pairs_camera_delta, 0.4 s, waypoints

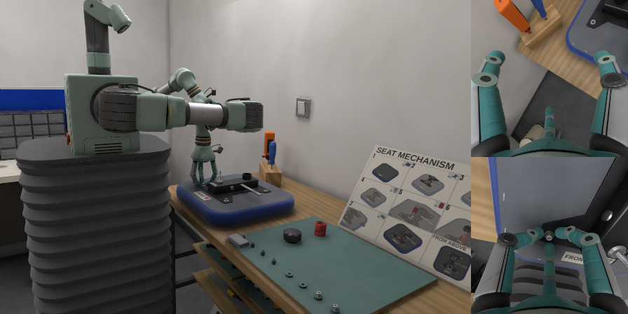R -125 98 1293, -3 97 24, 29 24 -93, 23, tips 0 -20 147, 17 9 146, -17 10 146. L -90 -154 1510, 56 81 16, -4 22 -97, 142, tips 0 82 147, 71 -41 147, -71 -41 147. Base. Camera 479, 3 -97 -24

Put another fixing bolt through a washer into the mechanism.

R: position x=+24 y=-69 z=-32 rotation rx=+10.7 ry=+2.1 rz=-5.0 grip=-3 thumb thumb_x=+0 thumb_y=+1 thumb_z=+0 index index_x=+0 index_y=+0 index_z=+1 middle middle_x=+0 middle_y=+0 middle_z=+1 | L: position x=+0 y=+0 z=+0 | base forward=+0 left=+0 turn_left=+0.0
